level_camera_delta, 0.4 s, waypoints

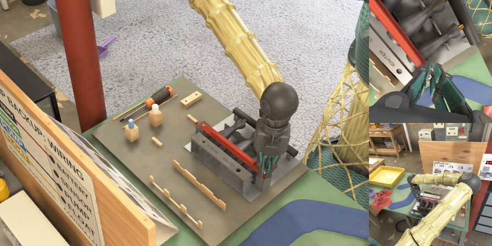R 222 1011 826, -1 100 0, 99 1 -16, 10. Camera 1108, 1 72 70, 100 -1 0

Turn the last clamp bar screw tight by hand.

R504501498500558500490
